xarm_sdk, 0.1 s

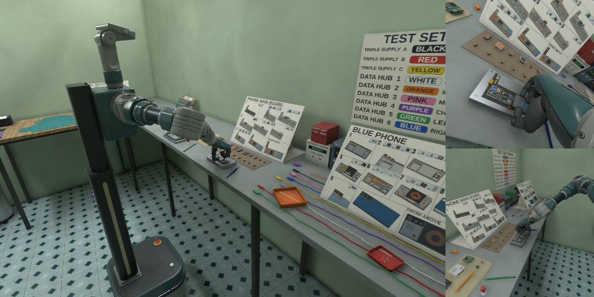R 431 -248 25, 1 5 -100, 100 -9 1, 13, tips 17 27 106, 17 65 108, 7 44 71, -10 41 63, -21 39 57. Base. Camera -192 -1189 565, 51 76 -39, 82 -58 -5
arm.set_servo_cartesian([430.7, -248.1, 25.4, 179.6, -2.6, 84.8])
arm.set_gripper_position(114)
arm.move_thumb(16.9, 26.6, 105.9)
arm.move_index(17.4, 65.5, 107.7)
arm.move_middle(6.6, 43.6, 71.0)
arm.move_ring(-9.6, 40.7, 62.9)
arm.move_little(-20.9, 39.3, 57.2)
base.move(0.0, 0.0, 0.0)

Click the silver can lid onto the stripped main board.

arm.set_servo_cartesian([430.6, -247.7, 21.4, 178.7, -2.6, 84.1])
arm.set_gripper_position(106)
arm.move_thumb(16.9, 26.6, 106.9)
arm.move_index(17.3, 63.7, 106.9)
arm.move_middle(6.6, 43.6, 70.4)
arm.move_ring(-9.6, 40.8, 63.9)
arm.move_little(-20.6, 39.3, 57.3)
base.move(0.0, -0.2, 0.0)
